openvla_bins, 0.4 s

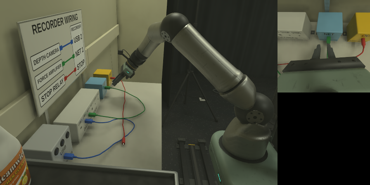R -130 -55 1127, -69 67 29, -4 -44 90, 22. Base. Camera 537, 2 -90 -44

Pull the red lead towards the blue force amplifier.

147 134 103 130 78 103 50 128 128 128
